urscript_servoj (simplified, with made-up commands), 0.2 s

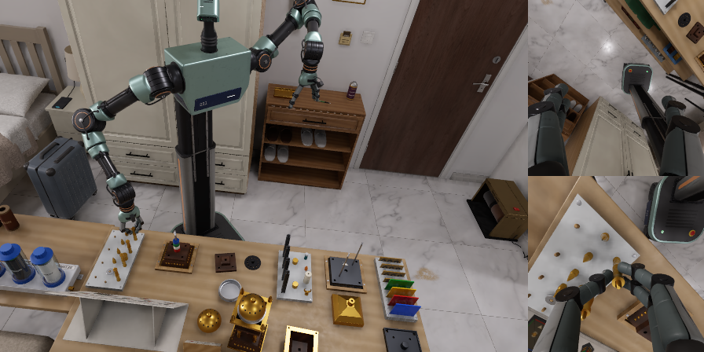R joints -43 53 98 48 -52 -87, 198 -483 87, 0 0 -100, -10 100 0, 5, tips 0 -12 145, 12 10 147, -12 10 147. L joints 14 125 137 -55 75 -52, 313 326 581, 0 0 -100, 0 -100 0, 126, tips 0 75 145, 12 -74 147, -12 -74 147. Torso joints 942. Base. Camera 1280 -697 1377, -56 49 -67, 59 80 9
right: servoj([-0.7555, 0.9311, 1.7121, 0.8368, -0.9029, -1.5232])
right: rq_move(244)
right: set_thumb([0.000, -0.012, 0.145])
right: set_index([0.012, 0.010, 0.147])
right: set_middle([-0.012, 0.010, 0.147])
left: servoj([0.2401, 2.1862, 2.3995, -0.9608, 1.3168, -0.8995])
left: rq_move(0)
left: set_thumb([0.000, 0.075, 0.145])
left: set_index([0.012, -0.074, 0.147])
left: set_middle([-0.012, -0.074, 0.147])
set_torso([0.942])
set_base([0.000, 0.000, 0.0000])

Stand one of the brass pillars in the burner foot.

right: servoj([-0.7805, 0.9712, 1.7386, 0.8520, -0.8912, -1.4894])
right: rq_move(255)
right: set_thumb([0.000, -0.005, 0.143])
right: set_index([0.012, 0.005, 0.144])
right: set_middle([-0.012, 0.004, 0.144])
left: servoj([0.2402, 2.1852, 2.3995, -0.9615, 1.3175, -0.8991])
